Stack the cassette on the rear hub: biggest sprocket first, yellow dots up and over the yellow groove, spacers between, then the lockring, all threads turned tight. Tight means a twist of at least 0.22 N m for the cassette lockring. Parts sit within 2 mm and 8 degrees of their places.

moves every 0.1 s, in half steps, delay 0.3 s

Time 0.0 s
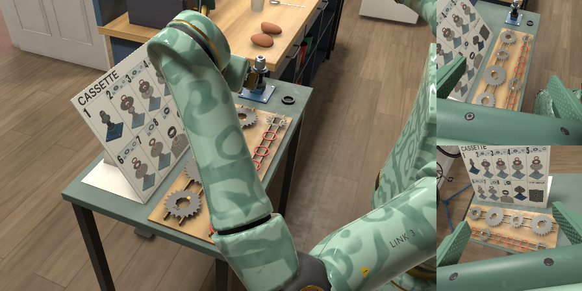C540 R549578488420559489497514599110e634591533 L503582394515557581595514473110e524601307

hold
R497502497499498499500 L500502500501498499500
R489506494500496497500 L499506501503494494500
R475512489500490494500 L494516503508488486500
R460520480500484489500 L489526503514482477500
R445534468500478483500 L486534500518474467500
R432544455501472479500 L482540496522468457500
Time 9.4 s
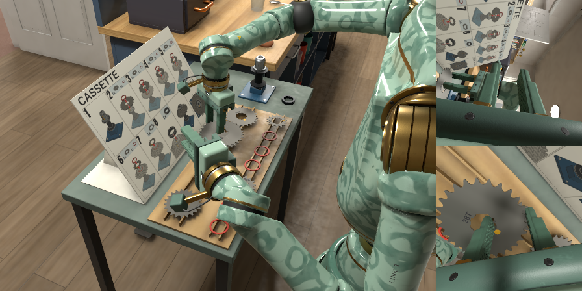C540 R504660470499600501458499591043e560602512 L490625414455499589500400499024e568660328

R550468586500556497500 L551532610499516499500
R550470586500556500500 L551532610500516500500
R551468585500556500500 L550530612500518500500
R550468583500556497500 L550530612499518499500
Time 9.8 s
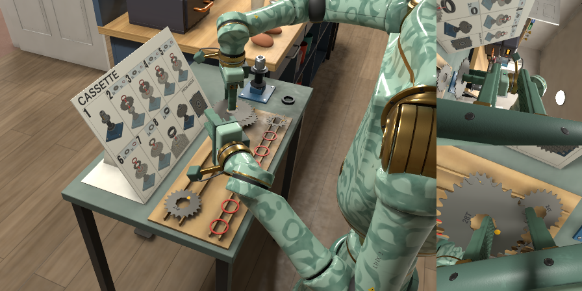C540 R513654487500600500493500600043e574601526 L500630435465500594500400500024e568664341

R548470585500556497500 L551532610499516499500
R548470585501554499500 L551530610499516501500
R550472586501554499500 L551526610499518501500
R548478582500554500500 L550520612499518499500
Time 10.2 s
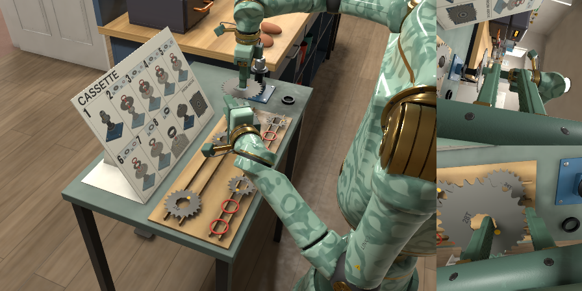C540 R523647505500600500535500594043e589598536 L510637459477499597500400499024e568665356

R546486579500552500500 L550516612499518499500e471484567
R544492575501550499500 L551512613500516500500e451480558
R543496573501548499500 L550510612500516500500e441474560
R541500569500546500500 L547508606499516499500e439466564
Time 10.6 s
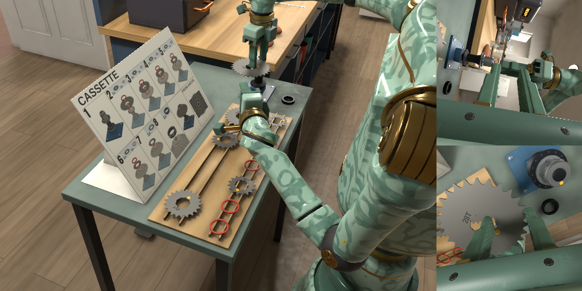C540 R534643523500600500569500572043e604595542 L521641484490499600500400499024e564663371

R537502562500540500500 L544508597497516500500e442460564
R526506542500528500500 L533506575499512501500e452464551
R514508523500514500500 L520504548500506500500e470472535
R506504508501506499500 L507504521e487484518
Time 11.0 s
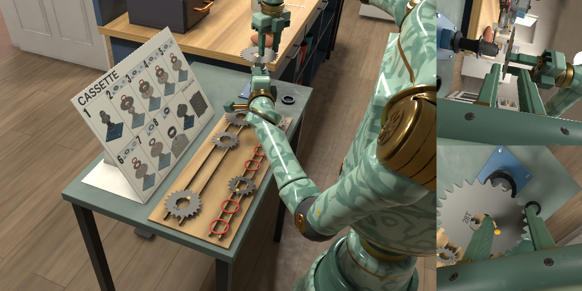C540 R542643538500600500589500545043e615595544 L532643508502500600500400500024e552656384

R501500501 Le496494507
L499500499
hold
hold
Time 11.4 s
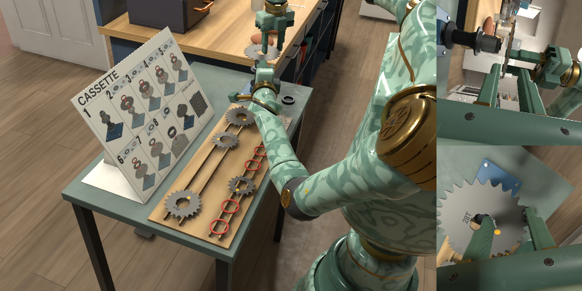C540 R544645542501600500592499538043e616595544 L535644514505499600500400499024e548652389

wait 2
R500498497
L500500500500502500500
hold
R501498499
L501498499
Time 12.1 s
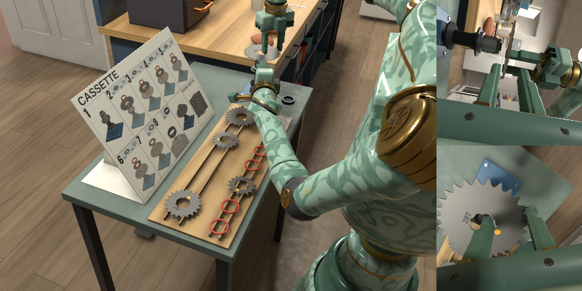C540 R544645541501600500592499538043e616595544 L535644514505500600500400500024e547652389

hold
Le482494496
Le465488493
Le462486493
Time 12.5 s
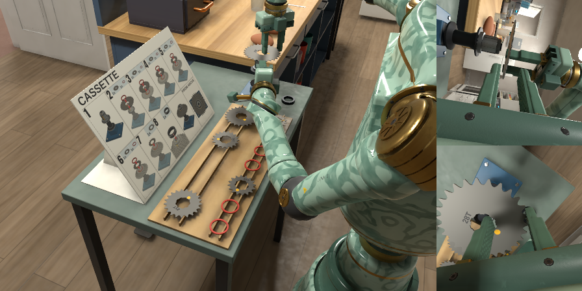C540 R544645541501600500592499538043e616595544 L535644514506500600500400500024e547652389

R500498500499500501500 L499500513e466478509
L499500533e463462528
L499500544e458448543
L500502548e449428548
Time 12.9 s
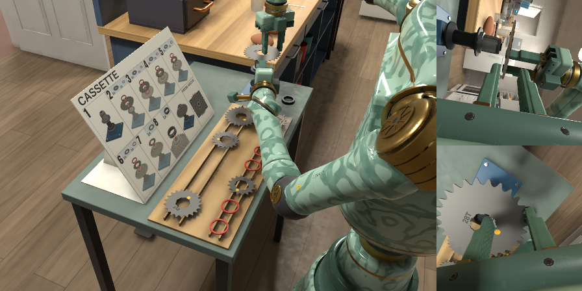C540 R544645541501600500592500538043e617595544 L534644516506500600500400500024e540648389

L499502544e455420554
L496500538e478432551
L499498527e496460535
L500498511499500501476e501486516
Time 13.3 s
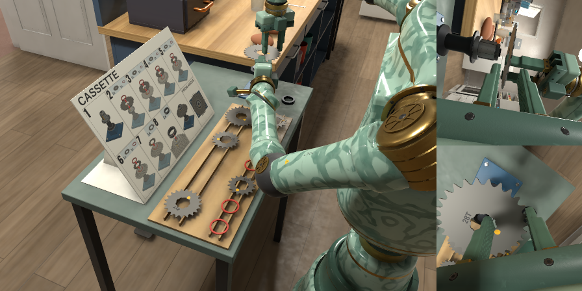C540 R544645542500600500592500538043e617595544 L535644525506500600500400500024e530634399

R500498497 Le501498501
hold
hold
R501498499500500500511
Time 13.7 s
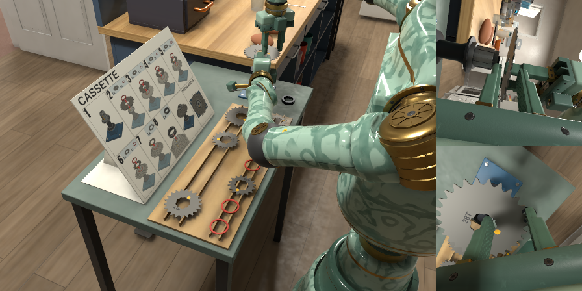C540 R544645542500600500592500538043e617595544 L534644529506500600500400500001e529628403

hold
L501498499500500500500
R500484500
R500466500501498501500
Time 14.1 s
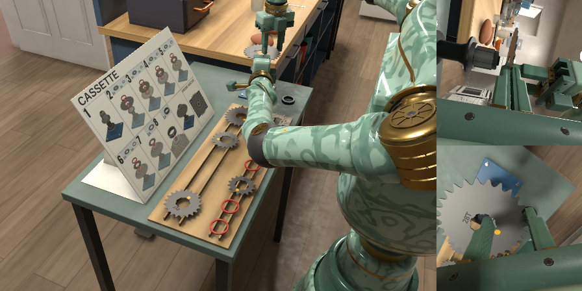C540 R544645541500600500592500538054e617595544 L534644529506500600500400500001e529629403

R499464499510486504500
R494472497518470510500
R492482497523460514500
R489488497527456518500
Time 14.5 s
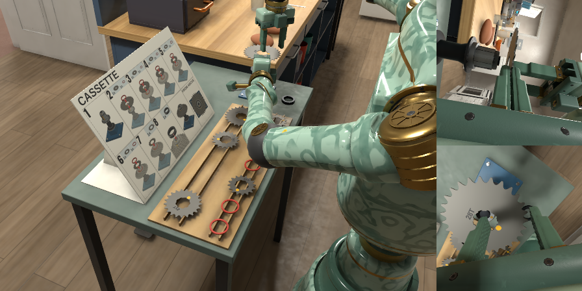C540 R544639541498600503591500542054e617593544 L534644529506500600500400500001e529629403

R487492496527454521500
R484492493524452524500
R486492492521452527500
R486490492518454530500
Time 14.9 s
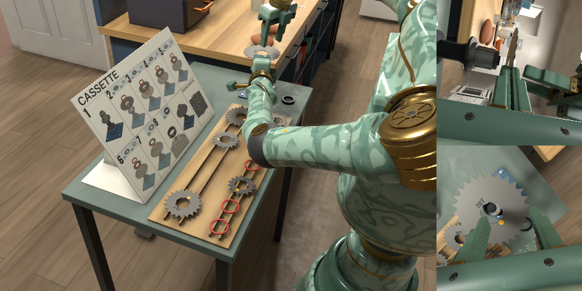C540 R541637541482596519572500569054e622592544 L534644529506500600500400500001e529629403

R487490490514456528500
R486490489511458528500
R490492490507466524500
R493494493504476518500
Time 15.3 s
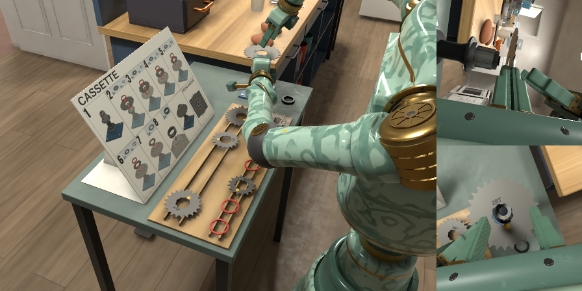C540 R538635539456587522544500590054e633591543 L534644529506500600500400500001e529629403

R496496496501486510500
hold
hold
L500504500
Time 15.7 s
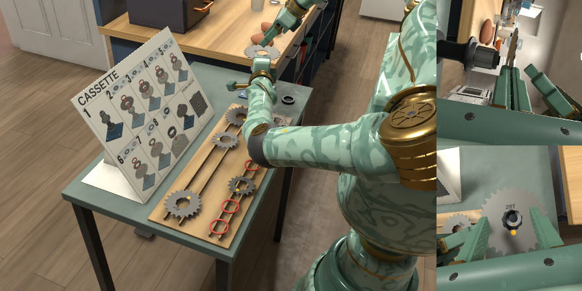C540 R536634538441579516526500596054e640590542 L534644529506500600500400500001e529629403

L499508501500502500500
L497508503
L496510501500502500500
L497510500
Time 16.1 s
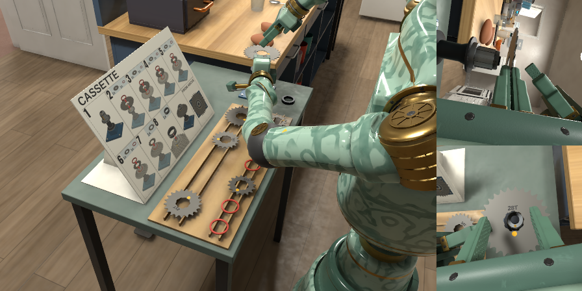C540 R536634538441579515525500597054e640590542 L534645529506500600500400500001e529627404

L497508500
L500508500
L500510500
L501510499
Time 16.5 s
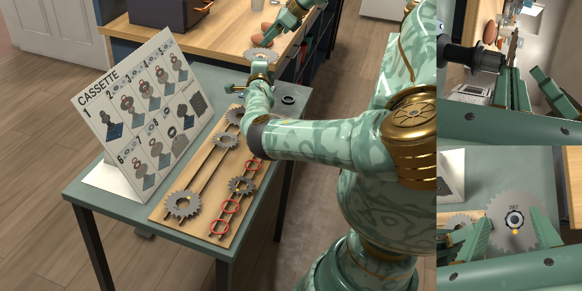C540 R536634538441579515526500597054e640590542 L533648530507501600500400501001e529625406

L500510497
L500512500
L500514500
L501516499
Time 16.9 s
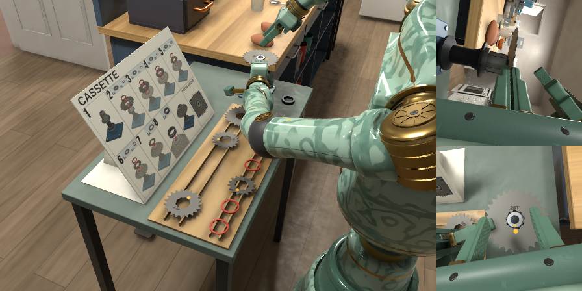C540 R536634538441579515526500597054e640590542 L533650530507501600500400501001e530625407

L501520499
L501522499
L500520500
hold
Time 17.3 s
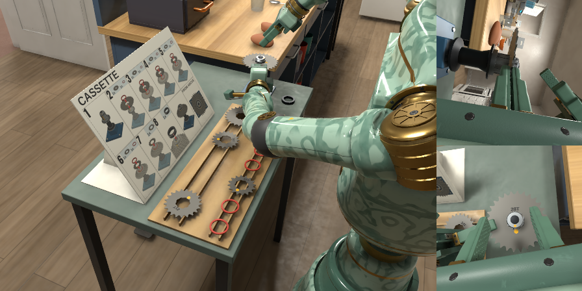C540 R536634538441579515526500597054e640590542 L533653530507501600500400501001e532625408

L501502499
hold
hold
L500498500501502501516
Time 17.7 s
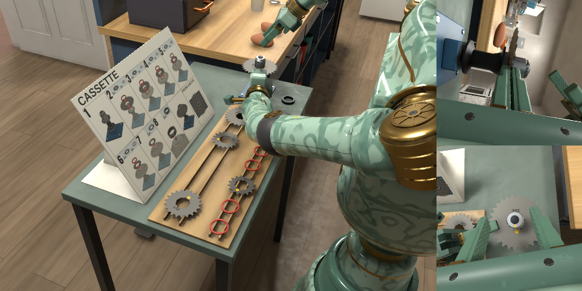C540 R536634538441579515526500597054e640590542 L533657530507501600500400501001e534626410

R500500500501500501500 L500498494
L498498473501500499500
R501500499 L494498449
L490490431500496500500
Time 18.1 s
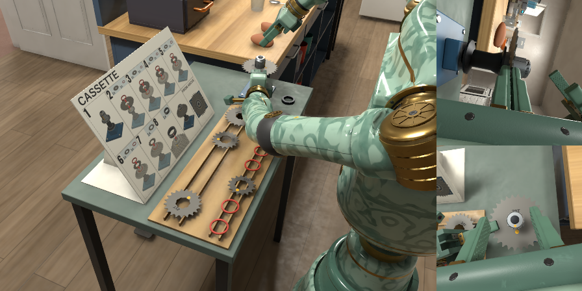C540 R536634538441579516526500597054e640590542 L533657530508500600501400500017e534626409

R501500496 L483482424500494500500
R501504487500494500500 L480478429500494500500
R501510479500490500500 L480478441501494501500e503552424
R503512475500488500500 L480478446503492500500e498532436
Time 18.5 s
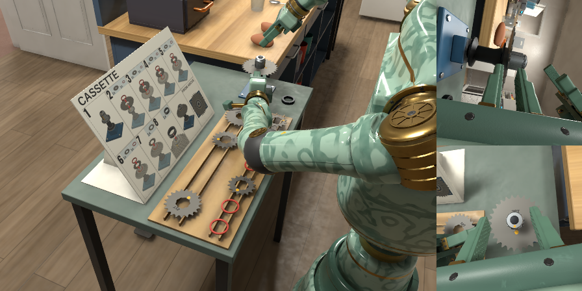C540 R536634538440579516525500597054e641589542 L531655516505501600500400501017e524635392

R503516466500482500500 L480474444503492500500e467496442
R504528439500468500500 L473468425501490501500
R504542414500456500500 L464466405500486500500
R507548400500448500500 L460466396500486500500
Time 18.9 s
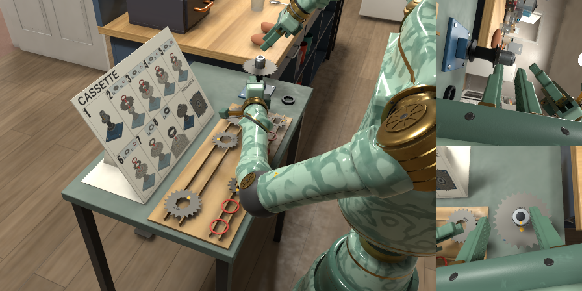C540 R536636534439579511518500598054e641590542 L526652505500500600500400500017e521640377

R510550397497446500500 L459468394500486500500e467470403
R511550398497446500500 L457470396500486500500e478472403
R510550400500448500500 L459476397501484501500e491476401
R510550397500448500500 L457478396503484500500e502480398
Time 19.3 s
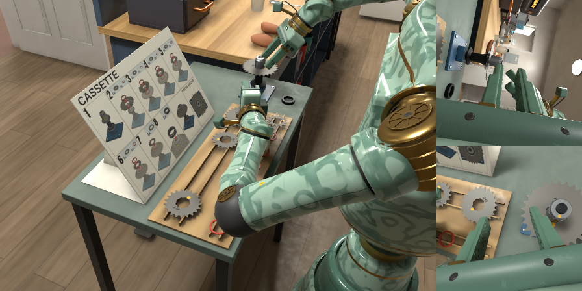C540 R538647512440579487479500598054e639593542 L517644482489501599500400501017e510632357

R511548398497446500500 L457480393503484500500e512480397
R512548405497448500500 L457482393501484501500e519476398
R512542417500454500500 L456482394500486500500e526472399
R510532436500466500500 L456482394501486499500e532468402
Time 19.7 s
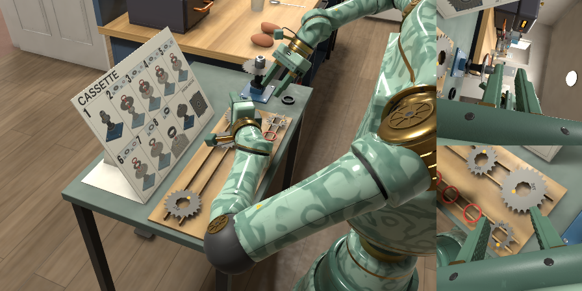C540 R539657493448579467446500584054e630600543 L509640462478501598500400501017e510627335

R507520456500478500500 L457482393503484500500e538464405
R504510479500488500500 L459482391501484501500
L457482393501484501500
L457480393501484501500
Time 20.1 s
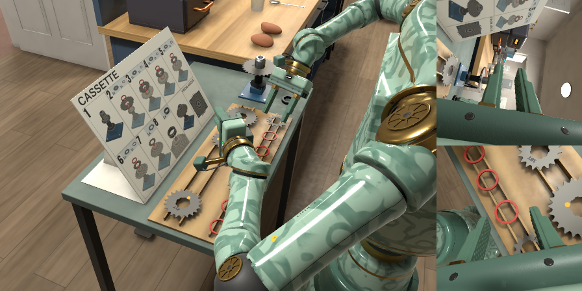C540 R541666476460579453423500564054e622607542 L500636438467501595500400501017e517619313

L457482393500484500500
L457482393501484499500
L457482393503484500500
L459484391501486501500
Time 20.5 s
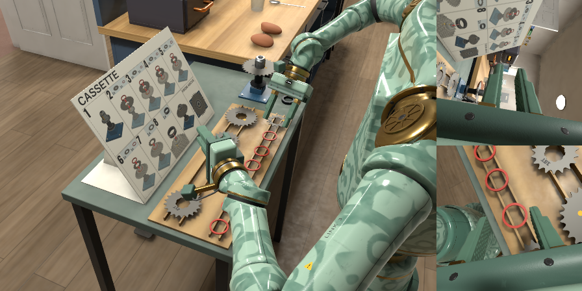C540 R541666475462579452421500561054e621607542 L491632415456501590500400501017e528608296

L457484390500486500500
L457484393500484500500
L460484398501484501500
L467486420501488501500
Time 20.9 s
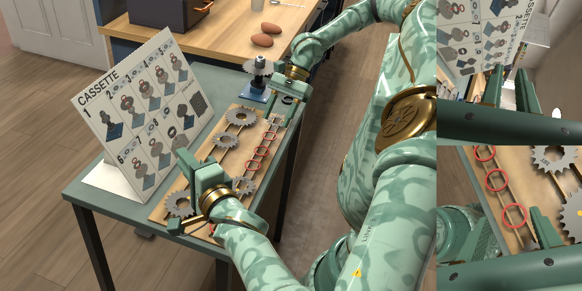C540 R541666475462579452421500562054e621607542 L482629391446501584500400501017e538592286

L479492445500492500500
L489496472
L496498490
hold
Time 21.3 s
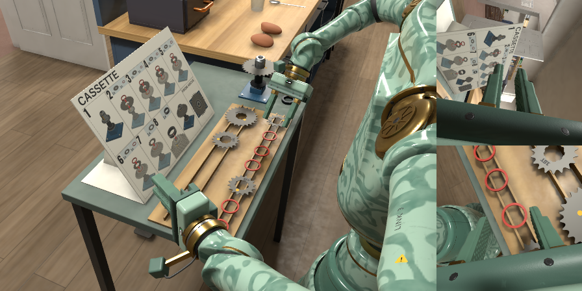C540 R541666475462579452421500562054e621607542 L474626372438500579500400500017e544582283

hold
R493516493
R486532486
R484536485
